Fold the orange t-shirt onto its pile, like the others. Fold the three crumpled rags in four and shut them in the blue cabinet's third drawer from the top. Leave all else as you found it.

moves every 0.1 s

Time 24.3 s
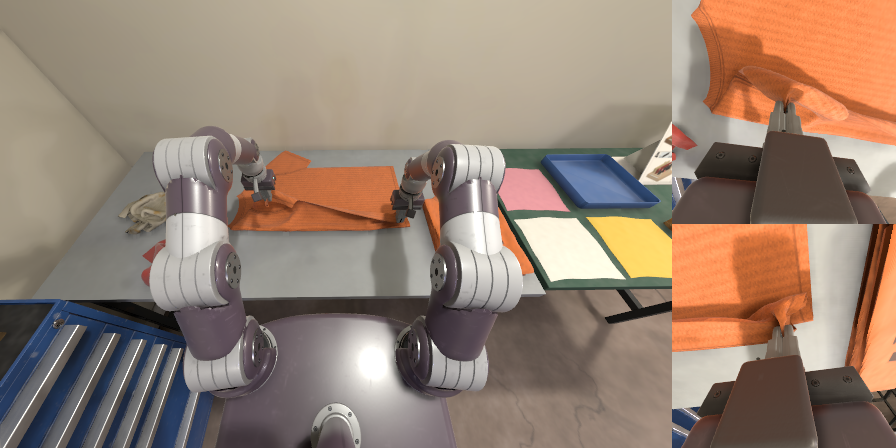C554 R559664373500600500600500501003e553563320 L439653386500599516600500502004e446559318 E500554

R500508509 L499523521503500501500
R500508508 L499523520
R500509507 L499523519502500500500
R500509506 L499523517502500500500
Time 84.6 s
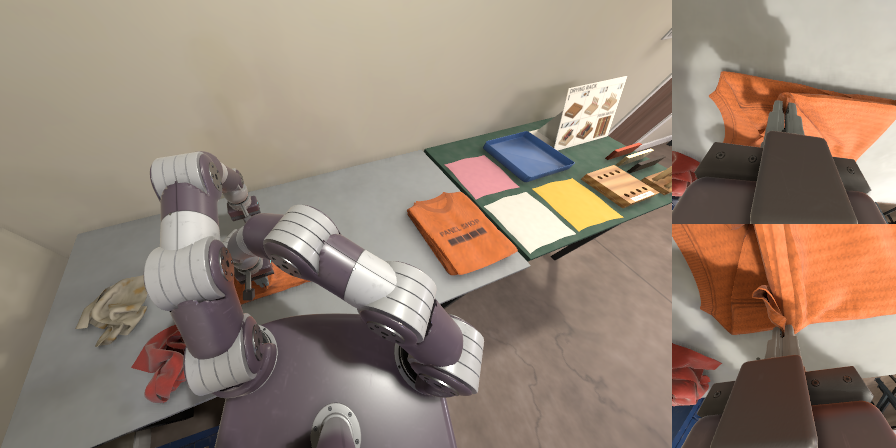C554 R442675317501600500594499535004e489572293 L422677370500600500594500534007e437569322 E500554

R481519492 L480518492
R481517492e492511499 L481518492e489521495
R482517493 L482517493
R486514493 L486512494
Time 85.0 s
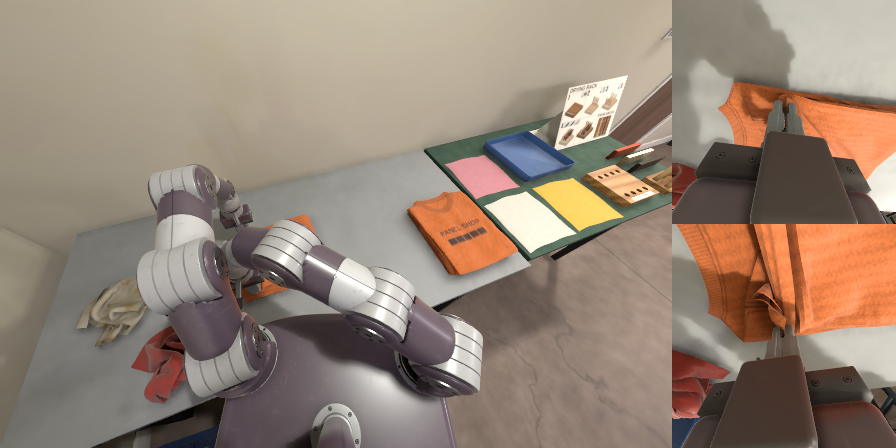C554 R434683314501600500594499535004e482580292 L414684367500600500594500534007e432576321 E500554

R501499499 L501499499
hold
hold
hold
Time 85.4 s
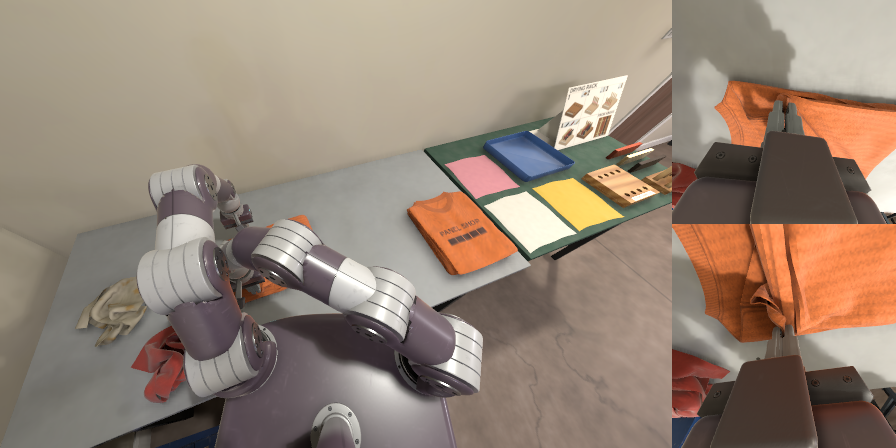C554 R434682314500600500594500535004e482580292 L415683367500600500594500534007e432576321 E500554

hold
hold
hold
hold
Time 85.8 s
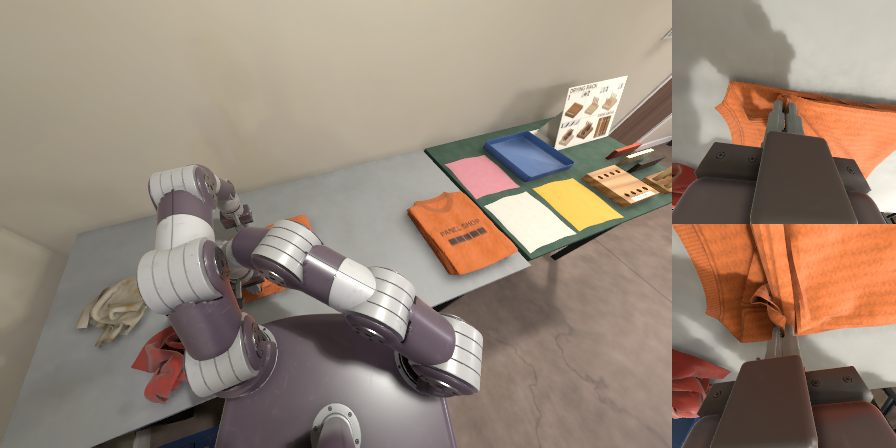C554 R435682314500600500594500535004e482580292 L415683367500600500594500534007e432576321 E500554

hold
R499500499500500501500 L499500499500500501500
R498501498499500503500 L498501498499500503500
R496503497498500505500 L496502497498500505500
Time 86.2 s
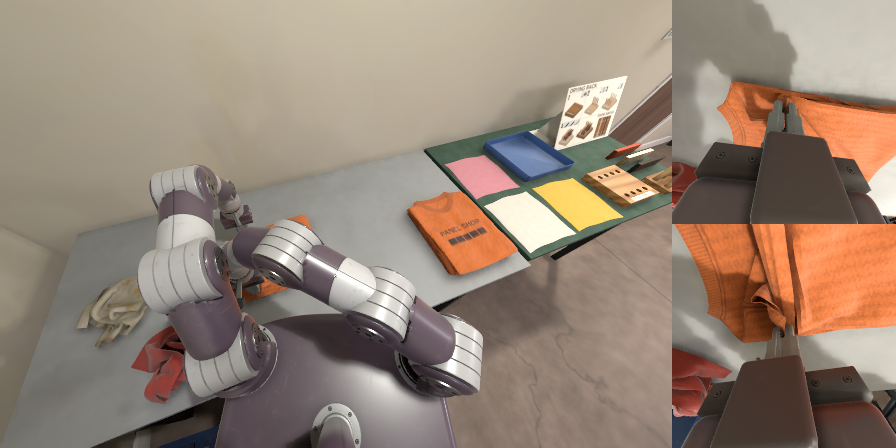C554 R434682314497600499594503534004e483580292 L414684367497600499594503534007e433576321 E500554

R495503497498500506500 L495503497498500506500
R494504497498500507500 L494504497498500507500
R494504497497500507500 L493504497498500507500
R494504497497500507500 L493504497497500507500
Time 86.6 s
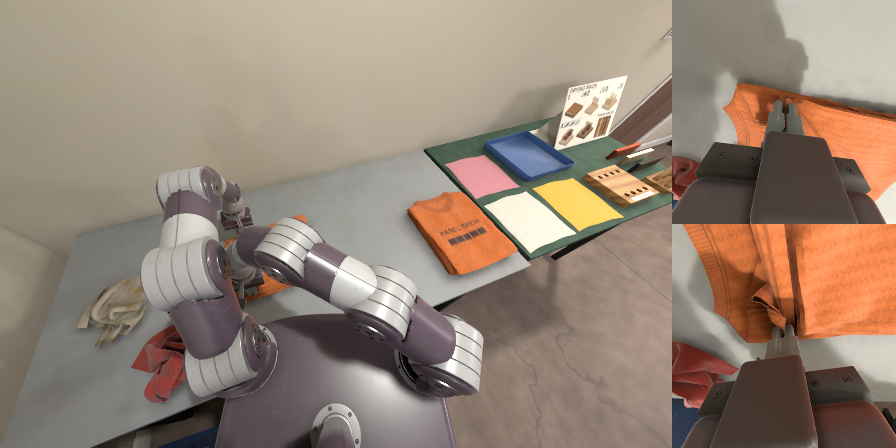C554 R431685313488599495593513534004e483580293 L411686366488599495593513534007e434578323 E500554

R495503497498500507500 L494503497498499507500
R496502498498500506500 L496502498498499506500
R497501498499500504500 L497501498499500504500
hold
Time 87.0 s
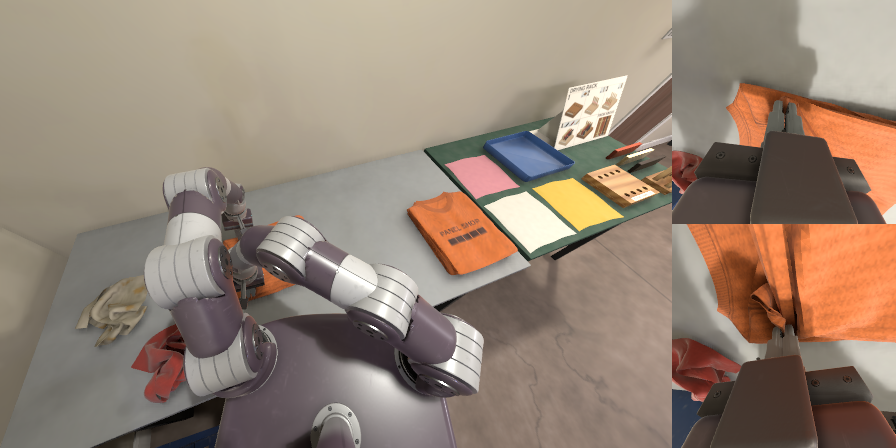C554 R429686312481598493592520534004e483581294 L409687366481598493592520534007e434580324 E500554

R499500499500500501500 L499500498500500501500
L500500499
hold
hold
R496500497499500503518 L496499497499500503516
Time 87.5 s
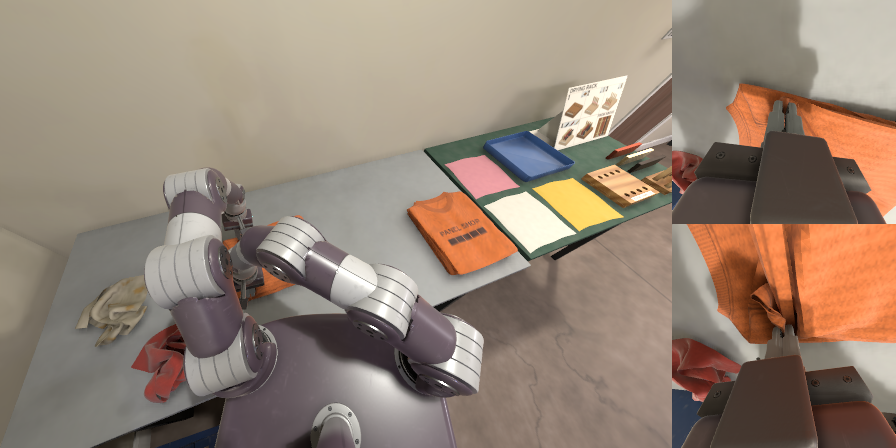C554 R429686313481598493592520534004e483581294 L409687366481598493592520534007e435580324 E500554

R491500495498500505531 L490500495498500505528
R484500493497500508500 L483500493497500508500
R479499491496500510500 L478499491497500510500
R480498491496500510500 L479497491497500510500
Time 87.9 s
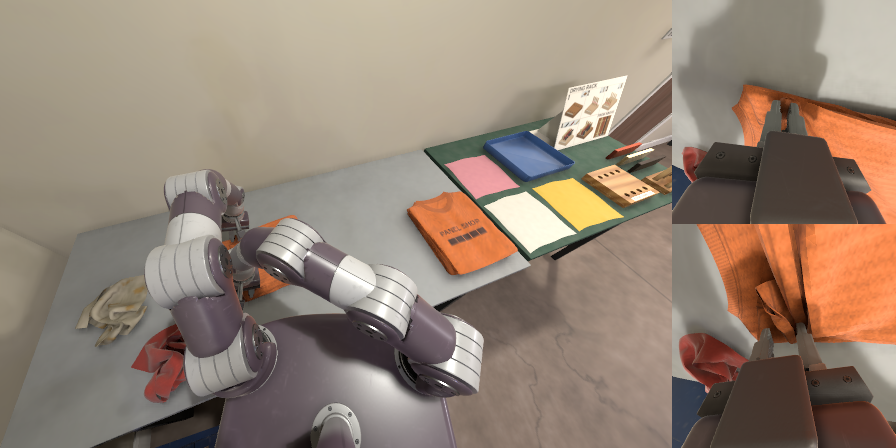C554 R422686310471595489589531533035e483582294 L402687363471595489589531533028e434581324 E500554

R486495493497500508500 L486493494497500508500
R499481499500500501500 L500480498499500502500
R512468504502500495500 L513467503502500496500
R521468506503500493500 L522467506503500493500
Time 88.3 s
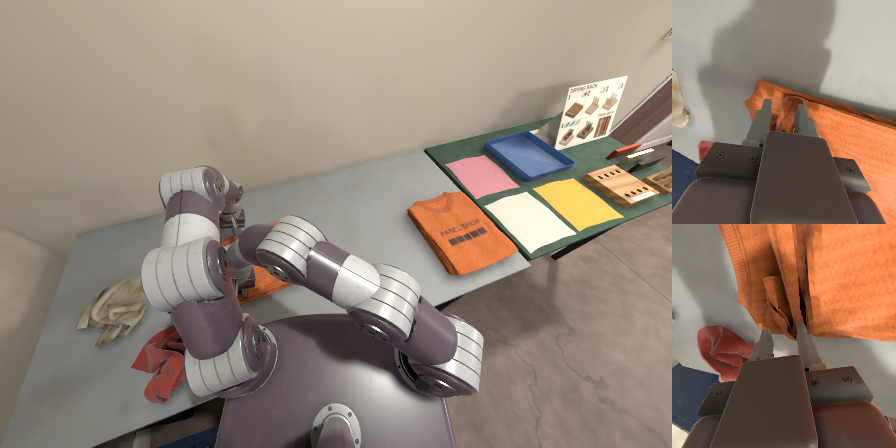C554 R421679309469594488588534532035e485577293 L401680362468594488588534532035e435576321 E500554

R526477508503500492500 L527477508503500492500
R531485511502500492500 L532486511503500492500
R535489513502500492500 L535489513503500492500
R540491514503500492500 L540490514503500492500
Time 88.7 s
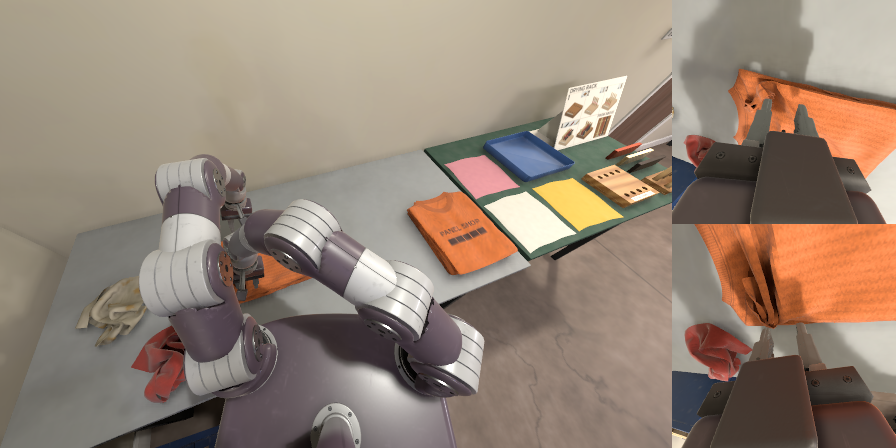C554 R433671314479597492591523533035e490569294 L413673367479597492591523534035e439571320 E500554

R542492514503500492500 L543491514502500492500
R544493514503499492500 L545493515503500492500
R545495514503499492500 L545495515503500492500
R543497514503500493500 L543497514503500493500
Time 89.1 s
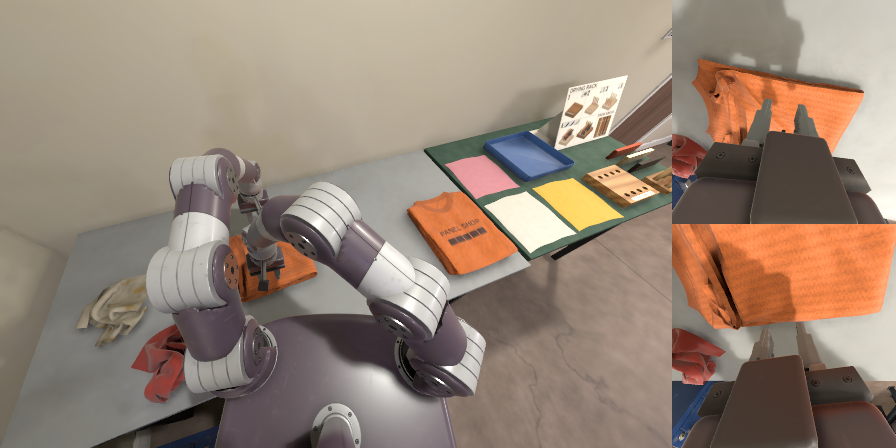C554 R450669320489599496593512535035e497563296 L431670373489599496593512535035e445570322 E500554

R541498514502500494500 L541498514502501493500
R539500514502500495500 L539499514502501495500
R539501513501500496500 L539500514502500496500
R538502513501500497500 L539502512501500497500
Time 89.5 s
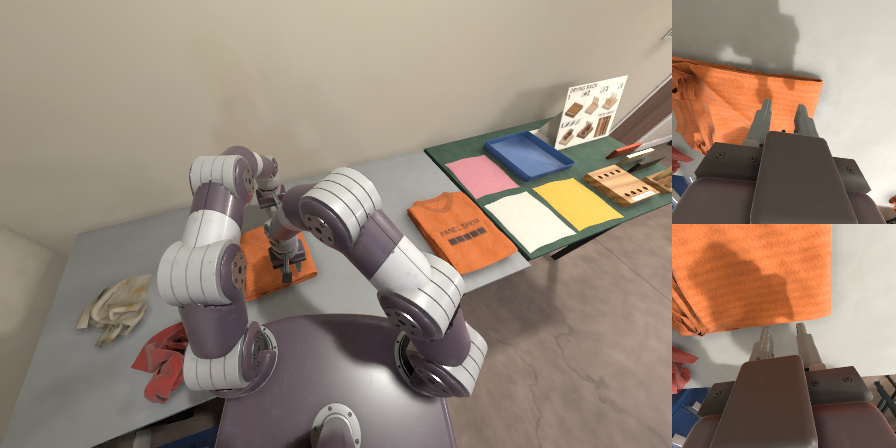C554 R467669326495600498594505535035e503559299 L447671379495600498594505534035e452572324 E500554

R538503513501500497500 L539502512501500497500
R537504512501500497500 L537504513501500497500
R535505511501500497500 L535505511501500497500
R528504509 L528504509
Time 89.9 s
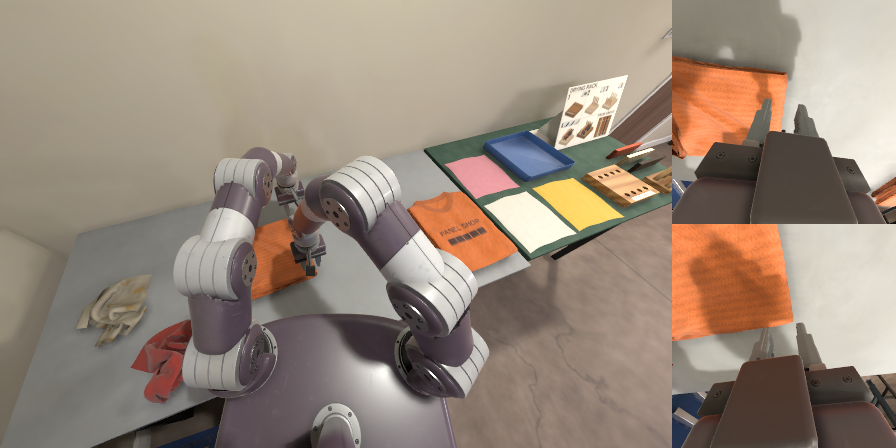C554 R481671332499600499594502535035e509558303 L462672385499600499594501534035e458576327 E500554

R520503506501500498500 L520503506501500498500
R511502503 L511502503
hold
hold
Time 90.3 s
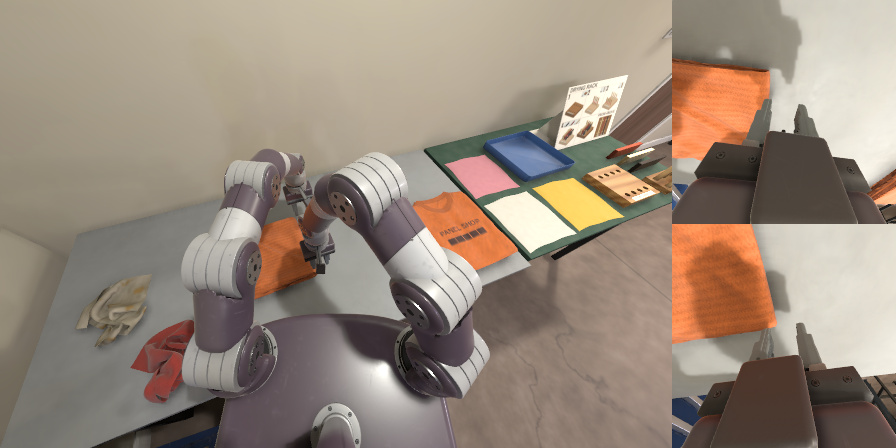C554 R487673334500600500594500535035e511558304 L467674387500600500594500535035e461578329 E500554

hold
hold
hold
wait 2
R496501499500500501500 L493501499500500501500
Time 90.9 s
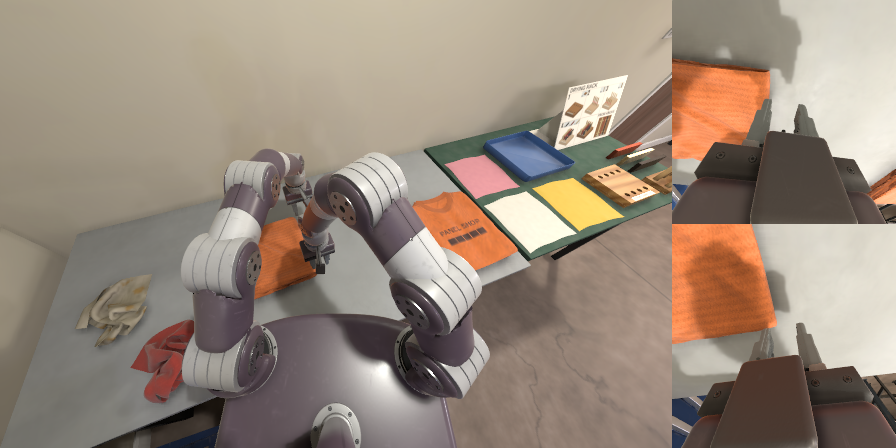C554 R487673334500600500594500535035e511558304 L467674387501600500594499535035e461578329 E500554

R491504499500500502500 L486504500500500502500
R486509499499500503500 L480508500499500503500
R484513499498500504500 L477512499499500504500
R486516499498500504500 L480516499499500505500
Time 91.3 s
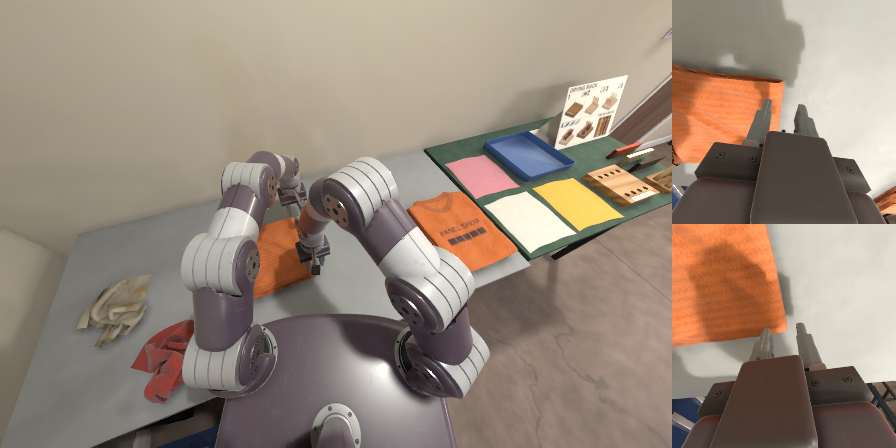C554 R481676334497600498594504535035e509561306 L459677387497600498594503534035e458581330 E500554

R490518499499500505500 L486519499499500505500
R495520499 L493521499499500503500
R500521499 L498521499
R501518499 L501518499
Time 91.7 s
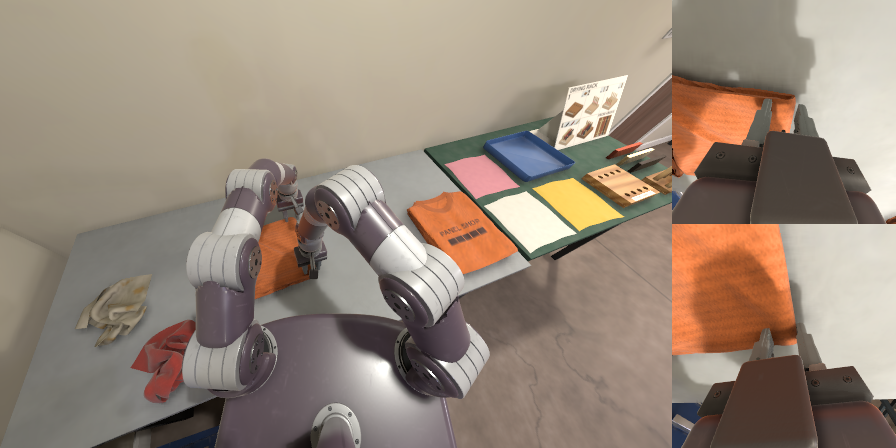C554 R478685334493600497593508535035e506568309 L455686387493600497594508534035e457587333 E500554

R501513499 L501514499
R501507499 L501507499
hold
hold
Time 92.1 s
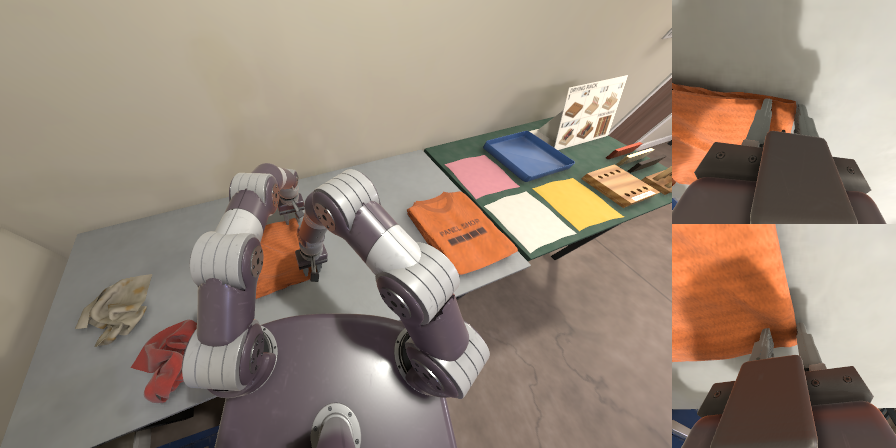C554 R479689334492600497593508535035e505571310 L455690387493600497594508534035e457590333 E500554

hold
hold
hold
R500500498500500500492 L500500499500500500492
R499500498500500500490 L499500499500500500490
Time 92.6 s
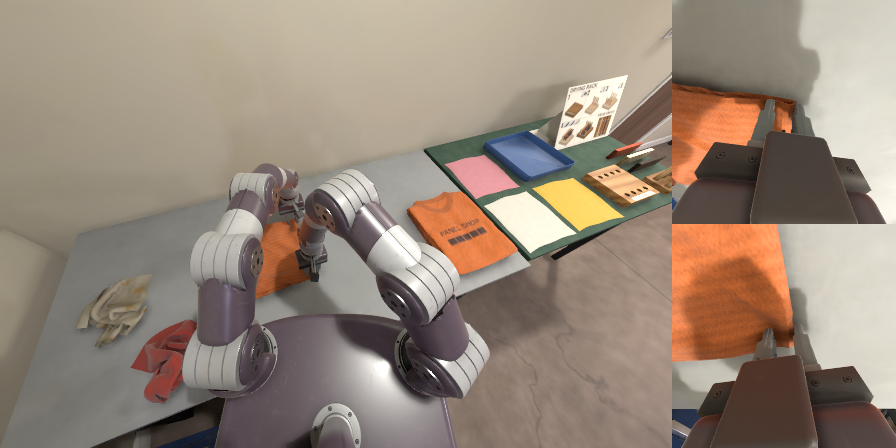C554 R478689334492600497593509535026e505570310 L455690387492600497594508534025e457590334 E500554

R499500498500500500496
R499501498500500500490 L499499499500500500492
R499501498500500500493 L499499498
R500501498499500499497 L498500498500500500496
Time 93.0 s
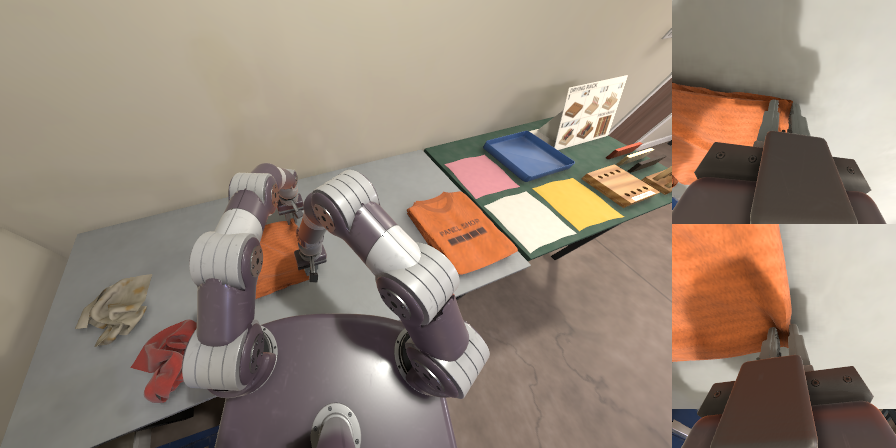C554 R478689333492600497593509535017e504571310 L455690387493600497594508534015e457590333 E500554

R499500498
R499500498500500500492 L499500499500500500494
R499501498 L498499499
R499501498500500500497 L498499499500500500497
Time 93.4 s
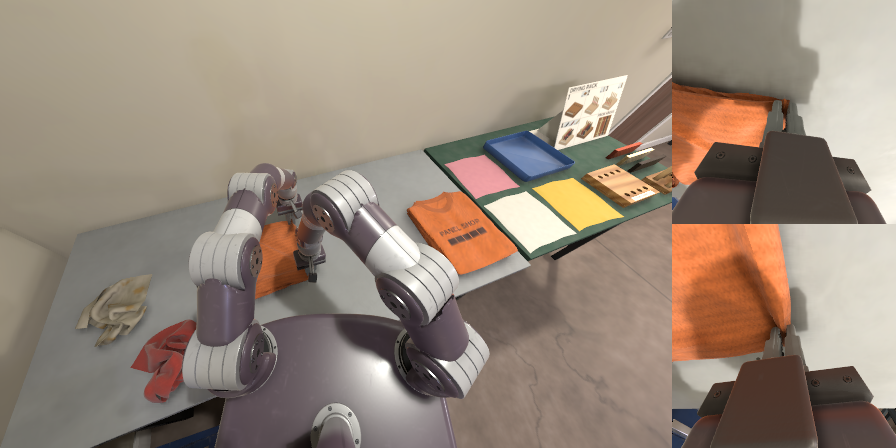C554 R477688333492600497593509535007e504571310 L454690386493600497594508534006e456590333 E500554

R499501498
R499501498 L499500499
R499501498 L498500498
R499501498
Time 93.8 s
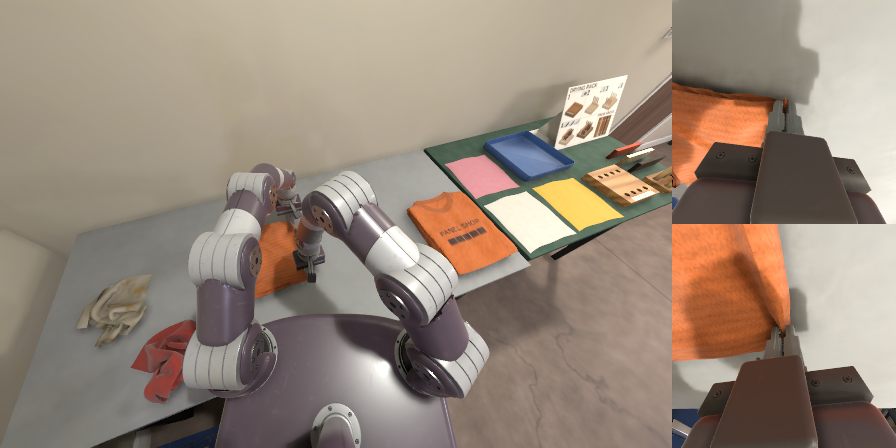C554 R476688333492600497593509535007e503571310 L453690386493600497594508534006e456590333 E500554

R499501498
hold
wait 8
R500500499 L500498499
R500497499e498497502 L500495499e500497499
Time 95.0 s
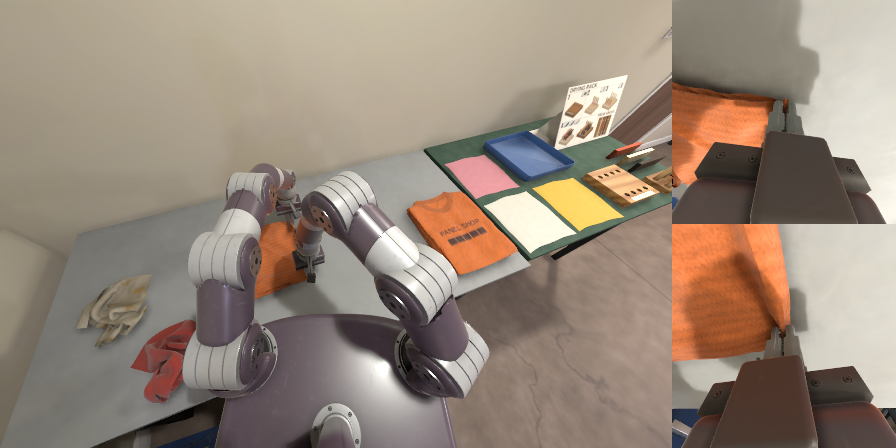C554 R476688333492600497593508535007e503571310 L453690386493600497594508534006e456589333 E500554

R500491499e498491502 L500490499e500492500
R500485498e499486502 L500484500e500486500
R501480498e499481501 L500479499e500482500
R501475499e500476501 L501474499e500477500
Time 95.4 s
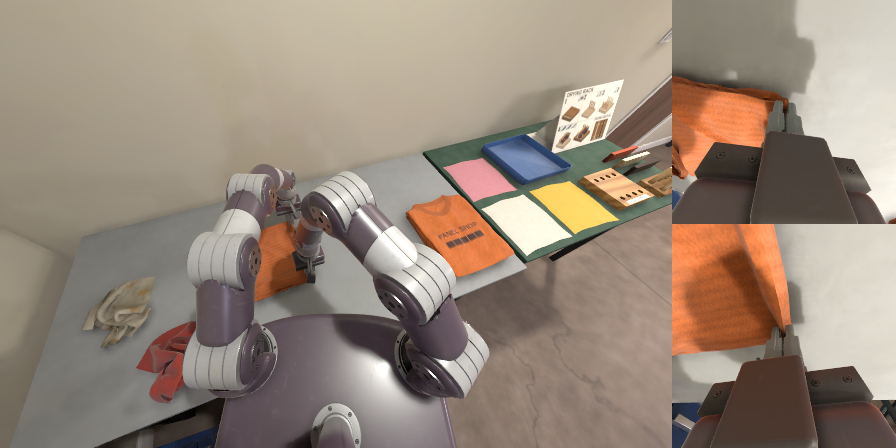C554 R476689333492600497593508535006e503571310 L453690386493600497594508534006e456590333 E500554

R501471499e501473500 L501471499e501474500
R501469499e502472499 L501470499e501473500
R501473499e501475500 L501473499e500476500
R501475499e500477500 L501474499e500477500
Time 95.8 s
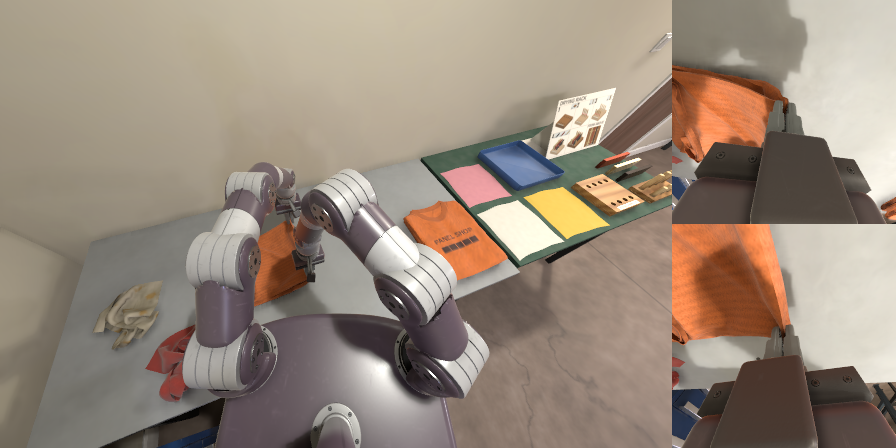C554 R476687333492600497593508535006e504569309 L453689386493600497594508534006e456589333 E500554

R501478499e500479501 L500477500e500479501
R500478499e500480501 L500478500e500480501
R500478499e500479501 L501477499e501480500
R501477499e500479501 L501477498e501479500
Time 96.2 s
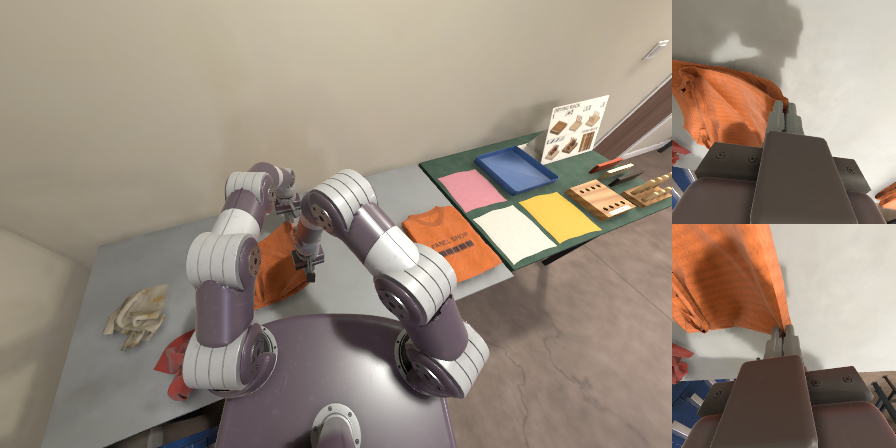C554 R476687333492600497593508535006e504569309 L453689386493600497594508534006e456589332 E500554

R501477499e500478501 L501476499e501478500
R501478499e500479501 L501477499e500479501
R501478499e500479501 L501478499e501480501
R501478499e500479501 L501478499e500480500
